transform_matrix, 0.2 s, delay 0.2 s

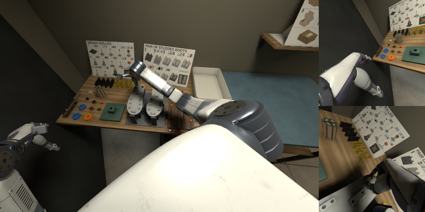R 658 -284 133, -1 -2 -100, 97 -24 0, 11, tips 14 29 124, 15 65 126, 7 44 72, -10 40 64, -22 40 58. L 496 197 253, 18 -9 -98, -98 -8 -18, 96, tips 15 12 123, 21 -106 124, 4 -106 125, -13 -107 122, -28 -104 102. Base. Head -40 54. Camera 106 -47 671, 45 -37 -81, -64 -77 0
right matrix: 0.242 0.970 -0.008 0.658 0.970 -0.242 -0.022 -0.284 -0.023 -0.003 -1.000 0.133; gripper: 0.011; thumb: 0.014 0.029 0.124; index: 0.015 0.065 0.126; middle: 0.007 0.044 0.072; ring: -0.010 0.040 0.064; little: -0.022 0.040 0.058
left matrix: 0.066 -0.981 0.184 0.496 -0.992 -0.084 -0.094 0.197 0.108 -0.177 -0.978 0.253; gripper: 0.096; thumb: 0.015 0.012 0.123; index: 0.021 -0.106 0.124; middle: 0.004 -0.106 0.125; ring: -0.013 -0.107 0.122; little: -0.028 -0.104 0.102
base: 0.000 0.000 0.000
head: -0.689 0.948

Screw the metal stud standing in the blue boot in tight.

right matrix: -0.620 0.784 0.006 0.659 0.784 0.620 -0.005 -0.284 -0.007 0.001 -1.000 0.134; thumb: 0.015 0.029 0.124; index: 0.015 0.065 0.125; middle: 0.007 0.044 0.074; ring: -0.010 0.040 0.065; little: -0.021 0.040 0.059
left matrix: 0.066 -0.981 0.184 0.497 -0.992 -0.085 -0.093 0.197 0.107 -0.176 -0.979 0.253
